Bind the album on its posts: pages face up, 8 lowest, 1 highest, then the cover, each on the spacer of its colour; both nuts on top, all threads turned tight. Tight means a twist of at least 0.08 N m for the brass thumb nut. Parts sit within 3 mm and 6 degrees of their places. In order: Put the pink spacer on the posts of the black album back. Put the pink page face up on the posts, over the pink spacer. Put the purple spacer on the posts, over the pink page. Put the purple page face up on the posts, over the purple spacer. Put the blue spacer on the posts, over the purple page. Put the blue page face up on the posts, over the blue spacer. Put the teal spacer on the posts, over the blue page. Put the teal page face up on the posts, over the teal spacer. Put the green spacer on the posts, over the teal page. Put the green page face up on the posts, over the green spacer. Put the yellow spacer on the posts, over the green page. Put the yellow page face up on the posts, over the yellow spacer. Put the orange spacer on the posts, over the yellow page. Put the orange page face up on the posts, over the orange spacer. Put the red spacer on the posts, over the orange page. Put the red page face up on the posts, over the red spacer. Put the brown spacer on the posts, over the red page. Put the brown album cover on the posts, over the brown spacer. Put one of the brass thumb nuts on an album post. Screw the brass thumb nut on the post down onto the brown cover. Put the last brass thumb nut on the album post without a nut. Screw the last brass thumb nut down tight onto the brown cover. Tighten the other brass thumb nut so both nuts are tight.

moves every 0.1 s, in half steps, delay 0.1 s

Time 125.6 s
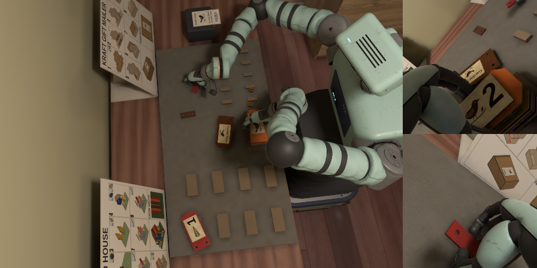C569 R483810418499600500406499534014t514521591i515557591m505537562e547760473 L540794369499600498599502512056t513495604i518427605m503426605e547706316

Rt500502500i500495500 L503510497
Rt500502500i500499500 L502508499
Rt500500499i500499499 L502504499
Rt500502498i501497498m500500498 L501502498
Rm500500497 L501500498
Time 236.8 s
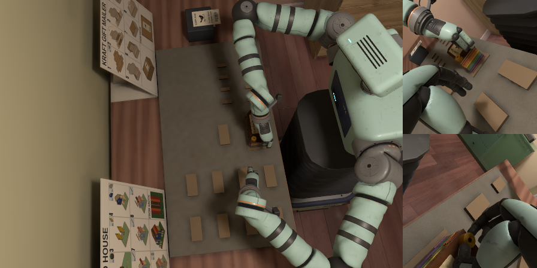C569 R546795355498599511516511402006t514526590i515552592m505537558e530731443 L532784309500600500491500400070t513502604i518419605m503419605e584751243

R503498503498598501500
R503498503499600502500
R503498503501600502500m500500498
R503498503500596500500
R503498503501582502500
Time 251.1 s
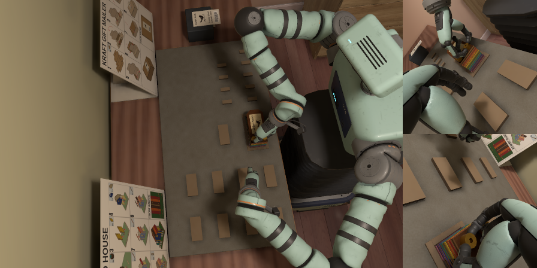C569 R547795355508600504411509456007t514525590i515552592m506538553e531716422 L532784309500600500491500400070t513502604i518419605m503419605e584751243

R502496501502426499500t499498500i500502500
R502498501499404498500t499497500i500502500
R501498502499392498500i500502500
R500496500500392500500t500499500
R502496499498398501500t500501500i500502500m500500501
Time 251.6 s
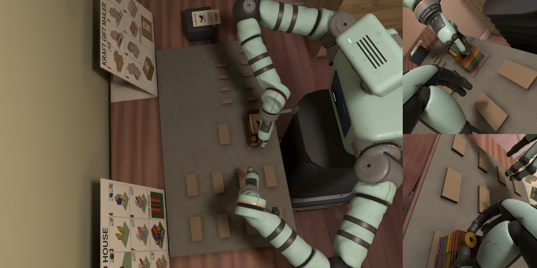C569 R546795356503599511471511405011t513522590i515554592m506538553e530723438 L532784309500600500491500400070t513502604i518419605m503419605e584751243

R501496498498400499500t501501500m500499504e497526511
R501498498499396498500m500500505e491558499
R504498501500392500500i499500499m500500505
R505496503500388500500m500500505
R506498500500396500500i499500500
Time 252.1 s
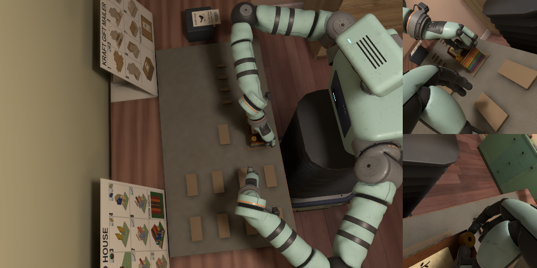C569 R546795355493599508563511424011t514523590i515556591m506537558e529731439 L532784309500600500491500400070t513502604i518419605m503419605e584751243

R506496500500412500500m500499503
R504496501500442500500
R502498501500474500500
hold
hold
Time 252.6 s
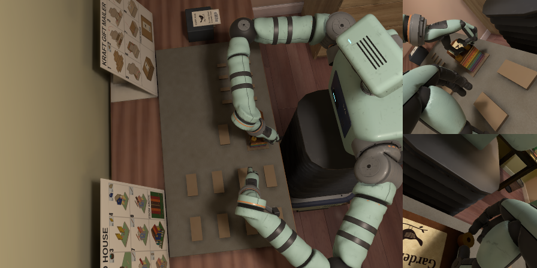C569 R547795354491600503595510470011t514523590i514556592m506536562e528737429 L532784309500600500491500400070t513502604i518419605m503419605e584751243

hold
hold
R501496504t500503500i500497500
Rt501505500i501495500
R501498504500506500500i501495500
R501498502500516500500t500498500i501495500
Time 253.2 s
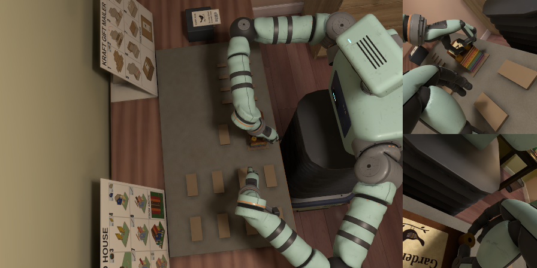C569 R546795355490599503595510469007t514525590i515553592m506536562e528737429 L532784309500600500491500400070t513502604i518419605m503419605e584751243

R501498502500538500500t500499499i500499499
R501498502498562501500t500502499i500497498m500500499
R499498504498580501500t501506498i501495497m500500497
R499498504500592500500t501506498
R501498502500598500500m500500497
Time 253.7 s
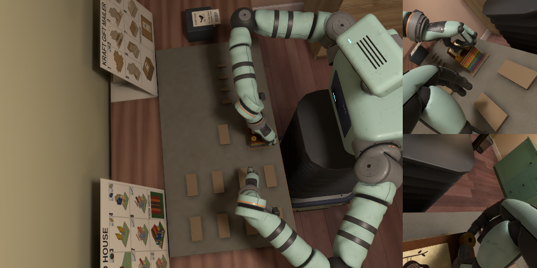C569 R546795355493599508566510425006t514525590i515552592m506536560e528735437 L532784309500600500491500400070t513502604i518419605m503419605e584751243

R501498504498600501500m500500497
R501498504498598501500
R501498504500598500500m500500497
R503498503500600500500
R503498503500600500500
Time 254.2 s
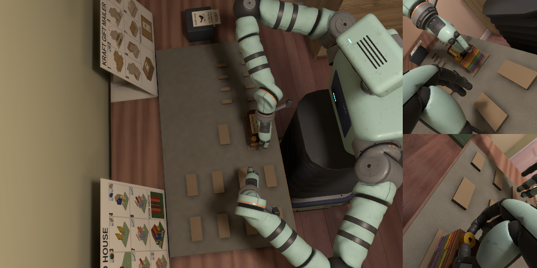C569 R546795355502599511479511403006t514526590i515552592m506536556e530723441 L532784309500600500491500400070t513502604i518419605m503419605e584751243

R503496503498600501500m500500498
R503496503499596502500
R502498501501582502500t501506498i500493497m500501498
R502498501501564502500
R502496501501536502500
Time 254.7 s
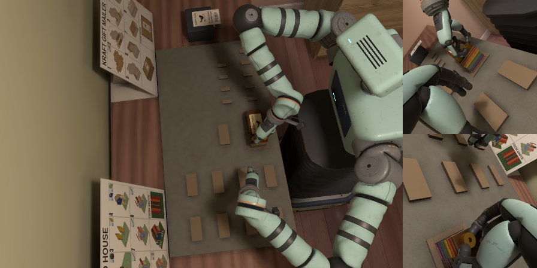C569 R546795356509599504413510452006t514526590i515552592m506537553e530719426 L532784309500600500491500400070t513502604i518419605m503419605e584751243

hold
hold
hold
hold
Li499499500m500505499
R501498504500502500500 Lt500503500i498496500m500523493
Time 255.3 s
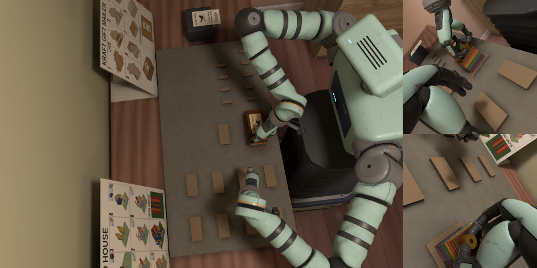C569 R547795355509600504409510460006t514526590i515552592m506537553e530716421 L532784309500600500491500400070t513502604i518419605m503419605e584751243

Lt500506500i496493499m501539475
Lt500507499i496494499m502536462
Lt500505499i497496499
hold
Lm500502494
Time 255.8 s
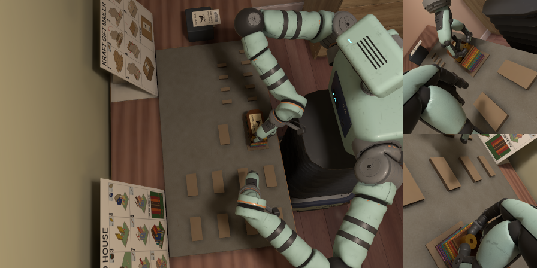C569 R547795355509600504408509461006t515526590i515552592m506537553e531716421 L532784309500600500491500400060t513509604i513411604m505462570e584751243

Lm500500496
Rt501504498i501494497 Lt500493501i500503501m500500497
R501498504t500501499i500498499 Lt500490498i500508501
R502498501500500500500t500499500i500501500 L502498501t500486493i500511496
Rt500499500i500502500 Lt500487488i500512491
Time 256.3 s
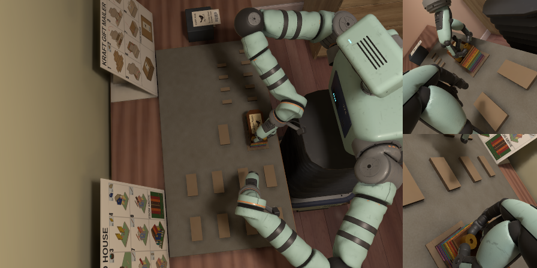C569 R547795355509600504408509461007t515526590i515552592m506537553e531716421 L532784309500600500491500400053t513504604i513415605m505463563e584751243

R501494502500496500500t500498500i500502500 Lt500489489i500512487
R501486502500482500500t499497501i499503500 Lt500489493i500510491
R502480501500462500500t499494500i499507500m500500501 Lt501490497i501510495
R502482501500438500500t499496500i499505499m500499505 Li501509499
R503486503500418500500t500498500m500499506e498528574 Li501506499
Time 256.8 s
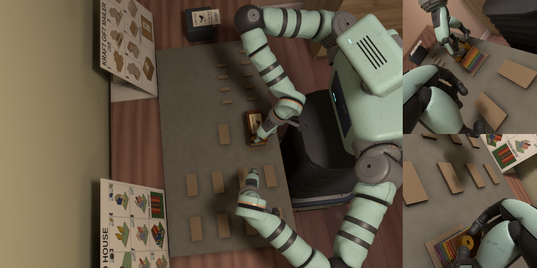C569 R547793355508600505415510448013t514522591i514556592m506537553e530717426 L532784309500600500491500400024t513486591i513434592m505463563e584751243

R502492506498406499500m500499506e502526581 L502496506i500505500
R501496510498402499500m500500505 L505496511500496500500t500500499i500503500
R497496518498402501500 L510496526500490500500t500499500
R494496527496404499500e510518553 L515496541500486500500t500498500
R491498538493404498500e509552556 L522496564498478501500t500499500i501503499m500500499
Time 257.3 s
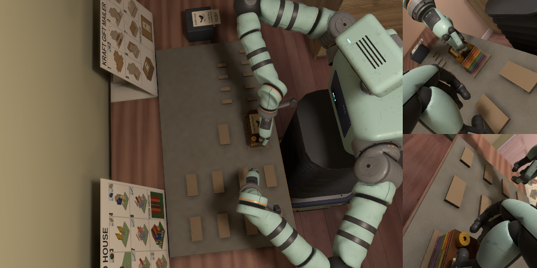C569 R546791357501600510485510402016t514520591i514559591m506536561e531722444 L533784312500600500494500400016t514482590i514442592m505463563e584752243

R487498548493402498500e506568548 L527498588498470501500t500499500i500500499
R485500555493398496500 L533502607498462501500t500499500i500499500
R485504555494398494500 L537508614498460499500e442540549
R486508550496400495500 L536516610498462501500m500500501e437542561
R489510545496402495500 L532526599498464501500e442548570
